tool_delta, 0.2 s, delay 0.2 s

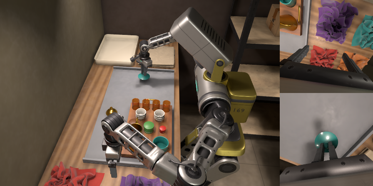R 26 985 1372, 0 100 0, -63 0 78, 15. L -90 811 554, 0 100 0, -10 0 -99, 110. Base. Camera 1063, 0 65 76, 100 0 0

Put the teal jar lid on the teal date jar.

R540435447500500500493 L500500500 B500500500
